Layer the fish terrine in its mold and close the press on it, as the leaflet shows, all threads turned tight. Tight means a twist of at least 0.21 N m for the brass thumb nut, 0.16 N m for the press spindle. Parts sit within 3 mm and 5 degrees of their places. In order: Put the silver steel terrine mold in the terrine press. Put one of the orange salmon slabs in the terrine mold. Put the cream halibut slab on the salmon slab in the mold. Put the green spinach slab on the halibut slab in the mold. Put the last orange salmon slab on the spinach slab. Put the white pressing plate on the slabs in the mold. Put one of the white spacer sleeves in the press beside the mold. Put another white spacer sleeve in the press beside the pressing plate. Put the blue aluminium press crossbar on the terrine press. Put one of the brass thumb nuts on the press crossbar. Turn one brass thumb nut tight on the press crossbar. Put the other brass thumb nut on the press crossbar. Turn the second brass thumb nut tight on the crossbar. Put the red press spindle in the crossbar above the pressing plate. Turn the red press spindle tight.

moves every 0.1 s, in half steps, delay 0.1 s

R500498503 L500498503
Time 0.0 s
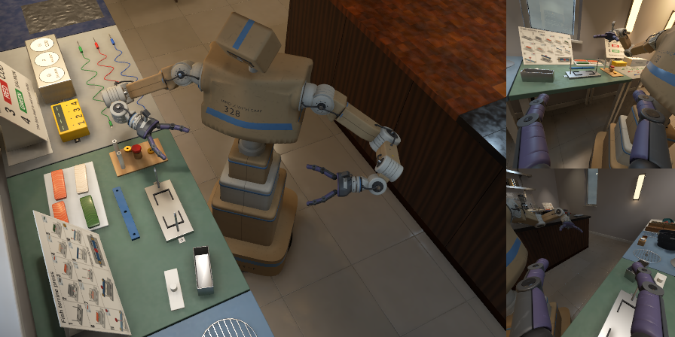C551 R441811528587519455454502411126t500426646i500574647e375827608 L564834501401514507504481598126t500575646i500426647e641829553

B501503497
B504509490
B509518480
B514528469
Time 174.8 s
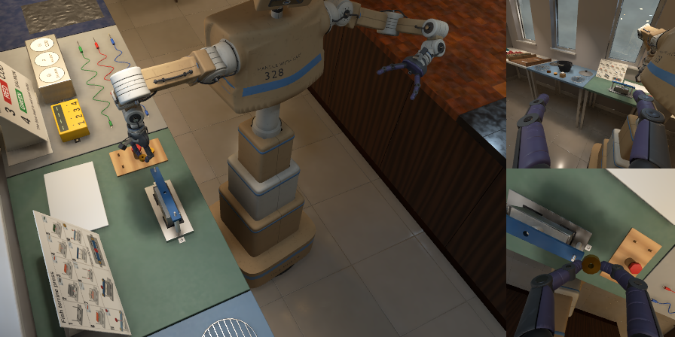C551 R411833527499600500418499557023t500480646i500521646e424717499 L639770568431514429427481566126t500575646i500426647e648767657

R568502393501432498500
R567506394498434499500
R568510393498432499500e550490469
R567512397500434500500e550502466
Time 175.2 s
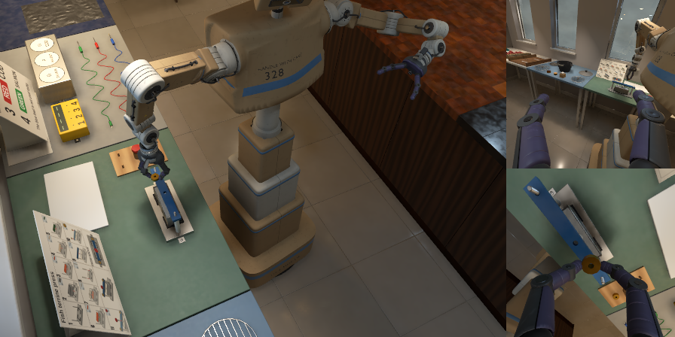C551 R423833508499600501402499518023t500480646i500521646e434709494 L639770568431514429427481566126t500575646i500426647e648767657

R564516404500438500500e547510467
R557518415498446499500e540516471
R541516440500466497500
R527512460498482499500
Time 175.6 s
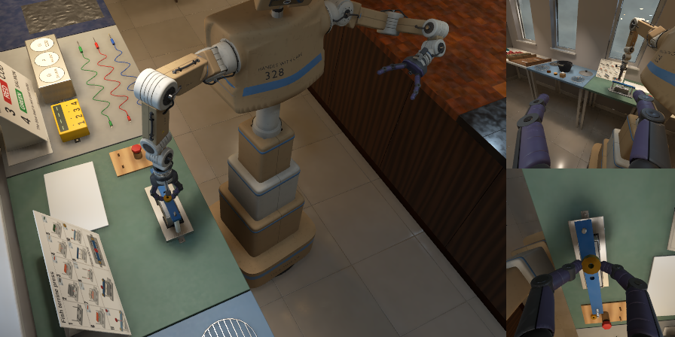C551 R438837485499600500405499469023t500480646i500521646e444711487 L639770568431514429427481566126t500575646i500426647e648767657

R513506482
Rt500509497i500485495
Rt500505498i500491497
hold
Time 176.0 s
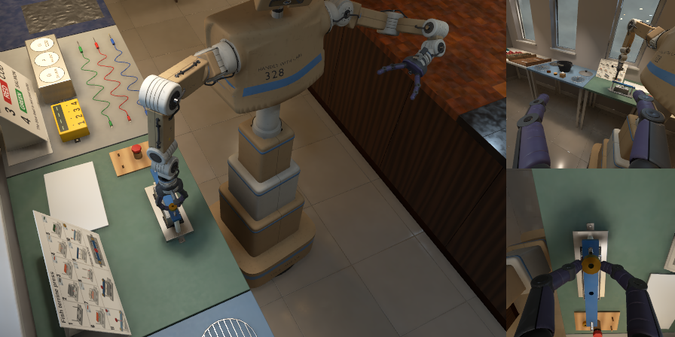C551 R441839479499600500408499461023t500480646i500521646e446713485 L639770568431514429427481566126t500575646i500426647e648767657

Rt500506498
hold
hold
R497496503
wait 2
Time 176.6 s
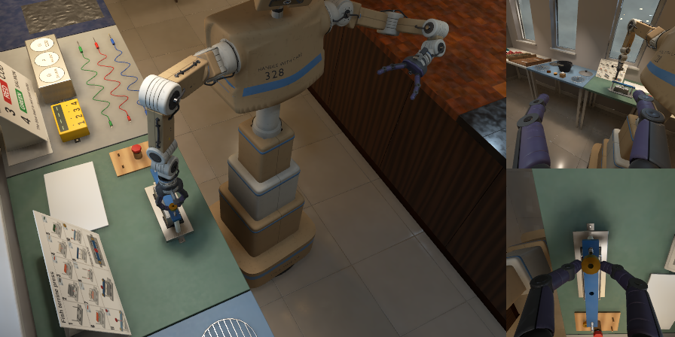C551 R441839480500600500408500461025t500479646i500521646e446713486 L639770568431514429427481566126t500575646i500426647e648767657

R497498503
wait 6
R502500494
R506502490
R506504487503500500500
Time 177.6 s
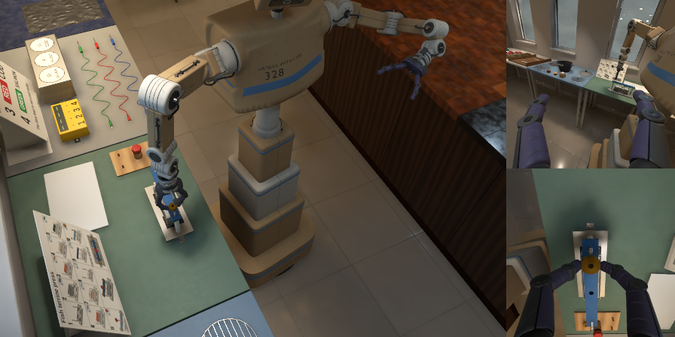C551 R441839479500600500408500461025t500479646i500521646e446713485 L639770568431514429427481566126t500575646i500426647e648767657

R505504488
R502506494
R500508500
R497510503
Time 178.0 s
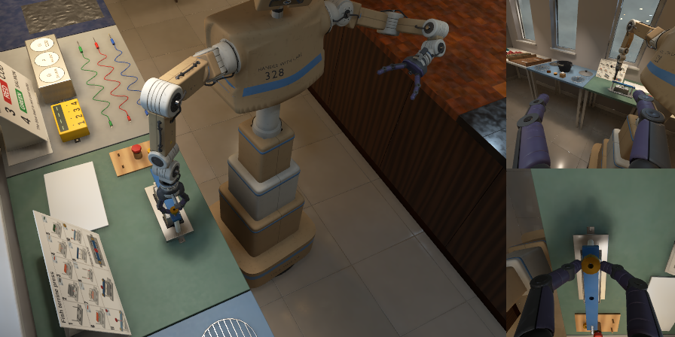C551 R443841477500600501408500461025t500479646i500521646e447715484 L639770568431514429427481566126t500575646i500426647e648767657

R499508502e489512501
R499504502
hold
hold
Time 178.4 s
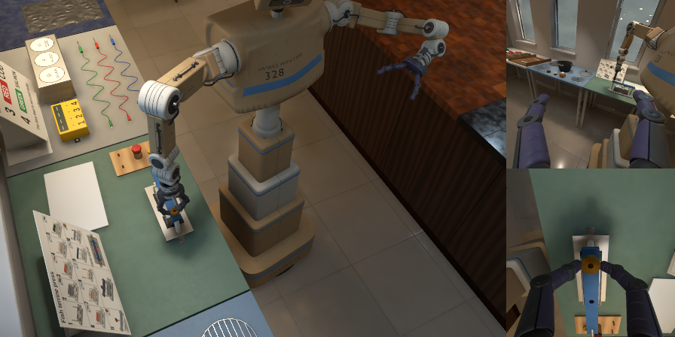C551 R443843477500600501408500462025t500479646i500521646e445717485 L639770568431514429427481566126t500575646i500426647e648767657

hold
R500502503t500510497i500487496
R499508502t500511496i500485495e487510502
R499510502i500484495e479514506
R499508502500508500500e482512506
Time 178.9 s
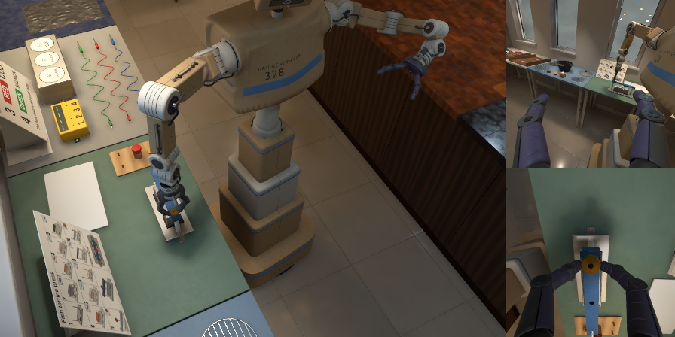C551 R443844477500600501408500461024t500480646i500521646e444718485 L639770568431514429427481566126t500575646i500426647e648767657

R500504503500548500500
R500500503499594502500
R502500501499620502500t500512496i500483494
R500500500500626500500t500514495i500480492
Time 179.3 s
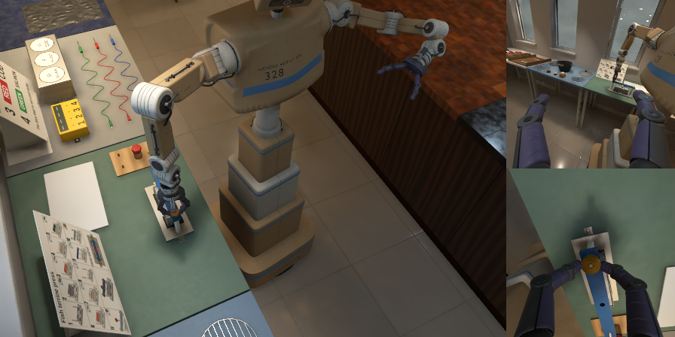C551 R443845477500600501402500482024t500480646i500520646e439720487 L639770568431514429427481566126t500575646i500426647e648767657

R500498500500624500500t500517494i500476490e471510515
R500498500499626502500t500519492i500473488
R498498499499628502500t500521491i500470486
R498498499500628500500t500522490i500467484
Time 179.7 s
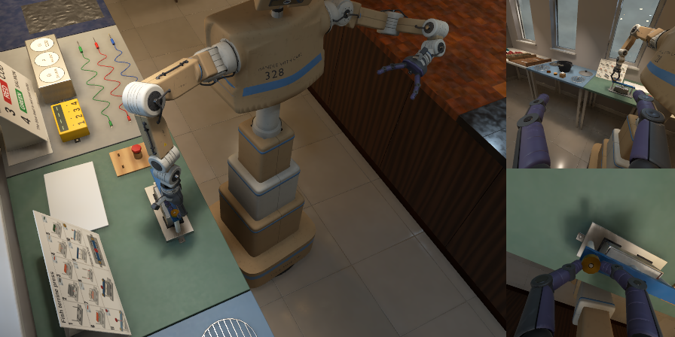C551 R443845477500600501423500564022t500481646i500520646e432722490 L639770568431514429427481566126t500575646i500426647e648766657

R497498500500626500500e476516516
R497498500500626500500t500522490i500468484
R496498499500624500500
R496498502502626501500
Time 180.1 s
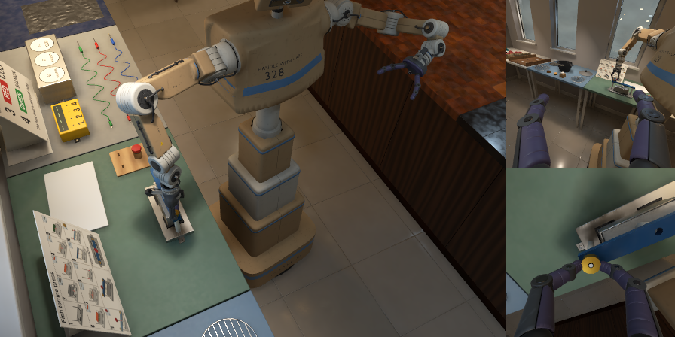C551 R444846476501600500513500599021t500481645i500519646e426725494 L639770568431514429427481566126t500575646i500426647e648767657

R495498503502626501500e487516510
R495498503500626500500
R496498505500624500500
R496498505500624500500
